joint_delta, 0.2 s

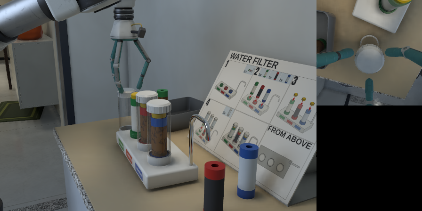R joints 121 37 -95 121 112 -88 -89, 492 -67 160, 0 0 -100, -99 13 0, 64, tips 0 -38 200, 33 20 200, -34 20 199. Torso joints 264. Base. Camera 235 -1075 409, 32 90 -29, 94 -34 -1

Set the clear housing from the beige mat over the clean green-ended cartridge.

R492502486510484515504492t500505500i495497500m504498500 B500500500
